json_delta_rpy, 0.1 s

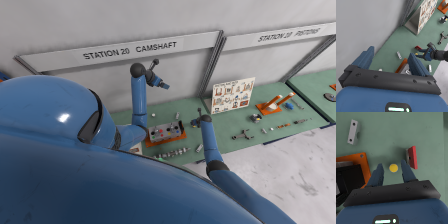R 573 22 70, 29 25 -92, 66 -75 1, 48. L 562 318 406, 61 -22 -76, -35 -94 0, 94. Base. Camera 90 31 936, 46 24 -85, 46 -89 0

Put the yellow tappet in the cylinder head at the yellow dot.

{}
